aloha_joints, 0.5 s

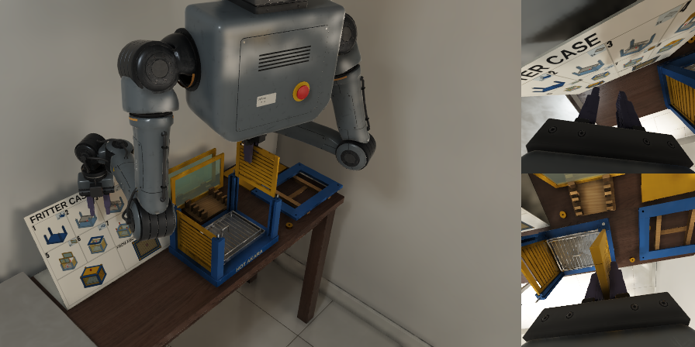R joints -21 16 -24 126 29 -102 165, 277 -195 298, 0 0 -100, 25 -97 0, 12. L joints -17 8 -5 112 52 -97 115, 310 310 249, 0 0 -100, -34 -94 0, 32. Torso joints 774. Base. Camera -856 624 1195, 65 -50 -57, -57 -82 7
[-0.295, 0.134, -0.086, 1.957, 0.902, -1.700, 2.015, 0.34, -0.358, 0.285, -0.412, 2.198, 0.503, -1.785, 2.880, 0.13, 0.774, 0.000, 0.000, 0.000]

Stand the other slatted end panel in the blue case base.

[-0.294, 0.134, -0.085, 1.956, 0.902, -1.700, 2.015, 0.34, -0.366, 0.266, -0.406, 2.163, 0.510, -1.746, 2.859, 0.08, 0.774, 0.000, 0.000, 0.000]
